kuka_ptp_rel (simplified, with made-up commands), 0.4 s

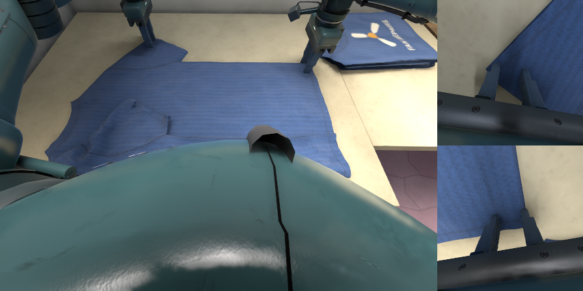R joints 97 15 -112 50 -72 80 -69, 613 -154 794, 0 -1 -100, 98 20 0, 32. L joints 93 29 -109 32 -73 83 -77, 631 365 794, 1 -1 -100, -98 -19 -1, 31. Torso joints 247. Base. Head 12 62. Camera 91 13 1156, 46 10 -88, 21 -98 0

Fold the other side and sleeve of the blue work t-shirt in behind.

R: PTP_REL {A1 0.75, A2 1.62, A3 -0.16, A4 3.47, A5 -0.33, A6 -0.64, A7 1.67}
R: GRIP(12.3)
L: PTP_REL {A1 0.82, A2 2.28, A3 -0.25, A4 4.89, A5 -0.50, A6 -0.98, A7 2.36}
L: GRIP(10.9)
